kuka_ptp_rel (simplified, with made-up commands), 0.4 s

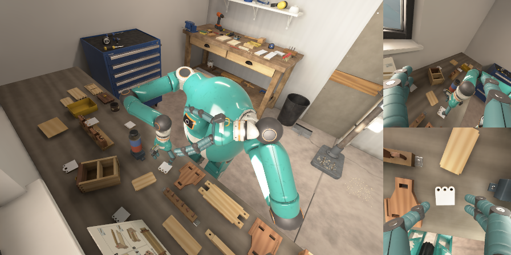R joints 84 32 -64 119 -103 97 -11, 331 10 923, 5 5 -100, 39 -92 -3, 66, tips 0 -42 145, 12 41 147, -12 42 147. L joints 48 69 30 137 -78 76 -47, 352 185 1293, 61 -74 -29, -66 -68 33, 126, tips 0 75 145, 12 -74 147, -12 -74 147. Torso joints 469. Base. Camera 593 483 1673, -48 -54 -69, -80 60 9

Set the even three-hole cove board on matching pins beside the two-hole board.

R: PTP_REL {A1 -1.54, A2 -2.28, A3 -3.10, A4 -3.78, A5 -0.13, A6 -0.51, A7 -1.22}
R: GRIP(67.4)
L: PTP_REL {A1 -0.06, A2 -0.03, A3 0.13, A4 0.01, A5 0.05, A6 0.05, A7 -0.02}
